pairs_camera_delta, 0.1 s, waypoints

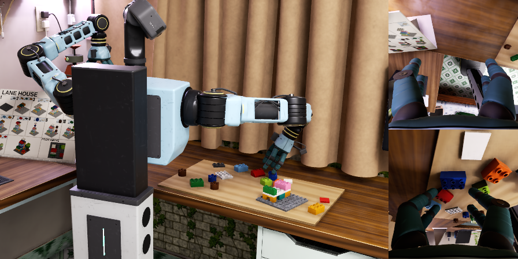R 289 137 1918, -48 83 27, -10 26 -96, 55, tips 19 -36 131, 19 35 131, -19 36 131, -19 -35 131. L -374 -198 1988, -1 96 27, 94 10 -32, 112, tips 19 66 131, 19 -66 131, -19 -66 131, -19 66 131. Base. Camera 1453, 1 -96 -27

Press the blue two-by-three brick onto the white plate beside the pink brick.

R: position x=-1 y=+17 z=+5 rotation rx=+0.0 ry=+0.4 rz=+0.0 thumb thumb_x=+0 thumb_y=+0 thumb_z=+0 index index_x=+0 index_y=+0 index_z=+0 middle middle_x=+0 middle_y=+1 middle_z=+0 ring ring_x=+0 ring_y=-1 ring_z=+0 | L: position x=+1 y=+0 z=+0 rotation rx=+0.1 ry=+0.0 rz=+0.0 | base forward=+0 left=+0 turn_left=+0.0
